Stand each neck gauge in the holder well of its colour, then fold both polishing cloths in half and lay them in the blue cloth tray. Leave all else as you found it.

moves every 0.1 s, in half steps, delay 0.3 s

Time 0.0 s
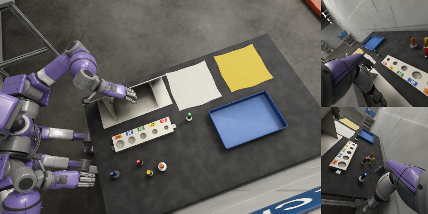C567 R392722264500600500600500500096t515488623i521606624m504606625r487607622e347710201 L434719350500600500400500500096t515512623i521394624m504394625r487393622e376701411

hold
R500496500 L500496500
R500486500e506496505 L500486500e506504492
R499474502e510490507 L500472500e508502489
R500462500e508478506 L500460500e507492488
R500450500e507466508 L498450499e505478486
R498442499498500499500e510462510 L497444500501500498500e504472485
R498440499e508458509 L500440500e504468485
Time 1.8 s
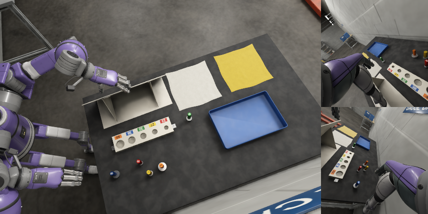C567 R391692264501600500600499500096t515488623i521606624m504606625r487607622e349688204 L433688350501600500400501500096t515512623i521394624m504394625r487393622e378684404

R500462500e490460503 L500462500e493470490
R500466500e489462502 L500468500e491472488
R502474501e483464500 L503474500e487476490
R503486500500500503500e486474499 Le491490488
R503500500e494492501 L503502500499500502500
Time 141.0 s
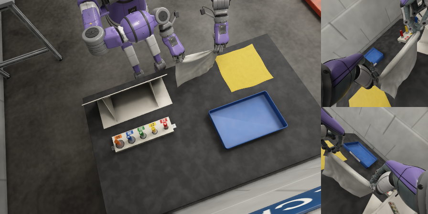C567 R503710402501600498554498416000t518545622i524558626m506551623r490543556e418662394 L552718418500600498490502599000t516457622i524442625m506444625r490457556e558689517

hold
R500500500498500499500
R500500500 L500500500
hold
hold
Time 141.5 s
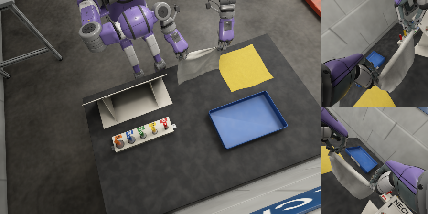C567 R505702399501600498559498420000t518545622i524558626m506551623r490543556e418657395 L554711416500600498497502600000t516457622i524442625m506444625r490457556e558687512

hold
hold
hold
hold
hold
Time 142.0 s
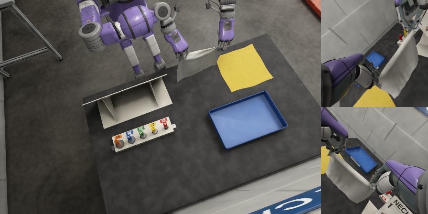C567 R505702399502600498559497420000t518545622i524558626m506551623r490543556e418657395 L554711416500600498496502600000t516457622i524442625m506444625r490457556e558686512

hold
hold
hold
hold
hold
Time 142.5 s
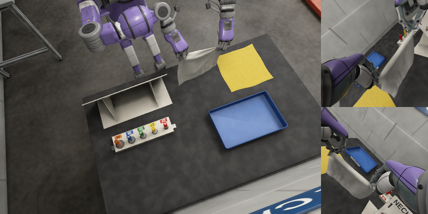C567 R505702399502600498559497420000t518545622i524558626m506551623r490543556e418657395 L554711416500600498496502600000t516457622i524442625m506444625r490457556e558687512

hold
hold
hold
hold
hold
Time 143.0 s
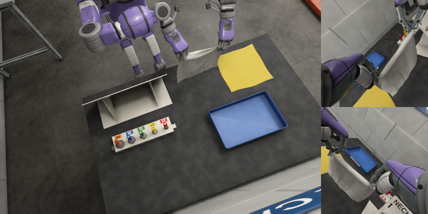C567 R505702399502600498559497420000t518545622i524558626m506551623r490543556e418657395 L554711416500600498496502600000t516457622i524442625m506444625r490457556e558687512

hold
hold
hold
hold
hold
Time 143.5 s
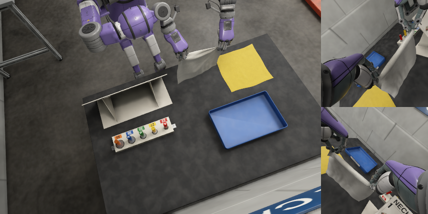C567 R505702399502600498559497420000t518545622i524558626m506551623r490543556e418657395 L554711416500600498496502600000t516457622i524442625m506444625r490457556e558687512

hold
hold
hold
hold
hold
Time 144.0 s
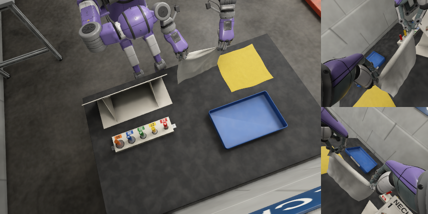C567 R505702399502600498559497420000t518545622i524558626m506551623r490543556e418657395 L554711416500600498496502600000t516457622i524442625m506444625r490457556e558687512

B501500500
B506502500
B516505500
R502502497 B529509500
R505504494502500501500 B540512499
B550515499
B557517499
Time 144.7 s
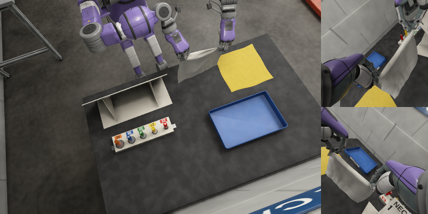C567 R507701397502600497559497420000t518545622i524558626m506551623r490543556e420657393 L556710414500600497496503600000t516457622i524442625m506444625r490457556e560687510

B561519499
B564520499
B567521499
B566520500
B561519499
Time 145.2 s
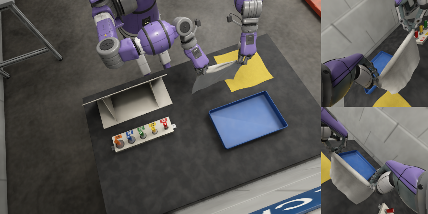C567 R528702375502600498559497419000t518545622i524558626m506551623r490543556e438657374 L577711392500600498497502600000t516457622i524442625m506444625r490457556e579687490

B557517499
B549515499
B542513500
L500500500 B531510500
B520506500
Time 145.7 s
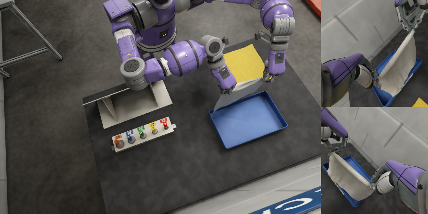C567 R552702351501600498559498419000t518545622i524558626m506551623r490543556e462657350 L601711368500600498497502600000t516457622i524442625m506444625r490457556e604687466

hold
hold
hold
hold
hold
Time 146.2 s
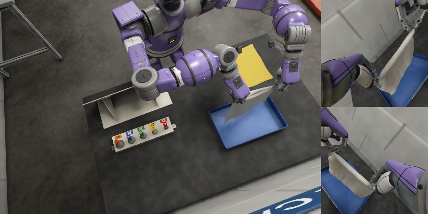C567 R560702342501600498559498419000t518545622i524558626m506551623r490543556e473657339 L610711359499600498497502600000t516457622i524442625m506444625r490457556e614687455

hold
hold
hold
hold
hold
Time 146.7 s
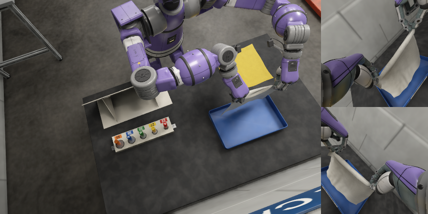C567 R560702343501600498559498419000t518545622i524558626m506551623r490543556e472657339 L609711359500600498497502600000t516457622i524442625m506444625r490457556e614687455

hold
hold
hold
hold
hold
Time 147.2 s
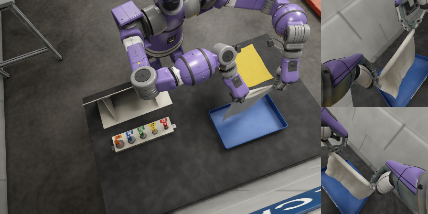C567 R560702343501600498559498419000t518545622i524558626m506551623r490543556e472657339 L609711360500600498497502600000t516457622i524442625m506444625r490457556e614687455

hold
hold
hold
hold
hold
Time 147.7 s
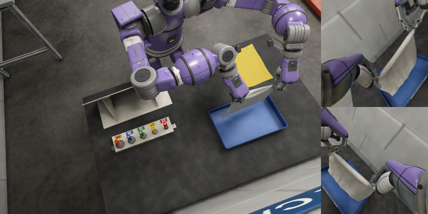C567 R560702343501600498559498419000t518545622i524558626m506551623r490543556e472657339 L609711360500600498497502600000t516457622i524442625m506444625r490457556e614687455

hold
hold
hold
hold
hold
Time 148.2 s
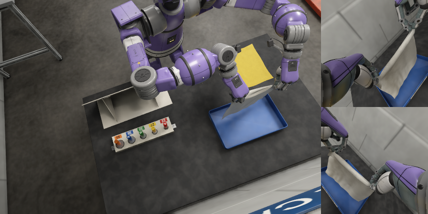C567 R560702343501600498559498419000t518545622i524558626m506551623r490543556e472657339 L609711360500600498497502600000t516457622i524442625m506444625r490457556e614687455

hold
hold
hold
hold
hold
